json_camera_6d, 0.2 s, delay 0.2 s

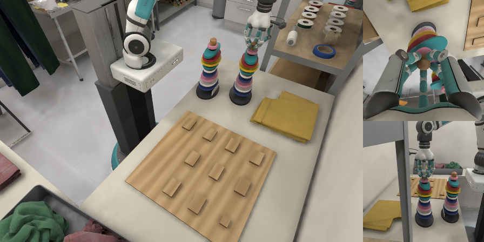R 335 -356 994, 0 65 76, -98 -14 12, 28, tips 0 -22 147, 21 -7 147, 13 18 147, -13 18 147, -21 -7 148. Base. Camera 842, 0 -65 -76
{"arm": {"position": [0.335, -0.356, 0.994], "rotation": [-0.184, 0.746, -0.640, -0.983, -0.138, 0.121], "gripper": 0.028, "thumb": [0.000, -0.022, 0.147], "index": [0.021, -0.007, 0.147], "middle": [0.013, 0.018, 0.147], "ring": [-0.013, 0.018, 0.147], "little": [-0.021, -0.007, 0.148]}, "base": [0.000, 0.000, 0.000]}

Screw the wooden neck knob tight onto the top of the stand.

{"arm": {"position": [0.335, -0.355, 0.995], "rotation": [-0.184, 0.746, -0.640, -0.983, -0.139, 0.120], "gripper": 0.011, "thumb": [0.000, -0.011, 0.141], "index": [0.006, -0.002, 0.138], "middle": [0.004, 0.006, 0.139], "ring": [-0.004, 0.005, 0.139], "little": [-0.005, -0.002, 0.138]}, "base": [0.000, 0.000, 0.000]}
